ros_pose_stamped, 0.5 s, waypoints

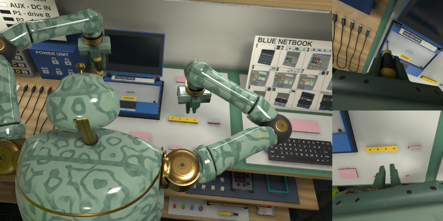R 411 -271 973, 5 1 -100, 17 -99 0, 13. L 554 98 1024, 1 1 -100, 22 -98 -1, 29. Base. Camera -251 -205 1842, 60 2 -80, 8 -100 3
right_pose: {position: {x: 0.4113, y: -0.2715, z: 0.9729}, orientation: {x: -0.996, y: -0.084, z: -0.027, w: 0.002}}
right_gripper: {position: 0.0128}
left_pose: {position: {x: 0.5538, y: 0.0983, z: 1.0242}, orientation: {x: -0.994, y: -0.108, z: -0.004, w: 0.005}}
left_gripper: {position: 0.0288}
base: {forward: 0.0000, left: 0.0000, turn_left: 0.000}

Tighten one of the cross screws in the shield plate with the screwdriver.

right_pose: {position: {x: 0.4114, y: -0.2716, z: 0.9726}, orientation: {x: -0.996, y: -0.084, z: -0.027, w: 0.002}}
left_pose: {position: {x: 0.5552, y: 0.0981, z: 1.0189}, orientation: {x: -0.929, y: -0.370, z: -0.004, w: 0.001}}
left_gripper: {position: 0.0003}
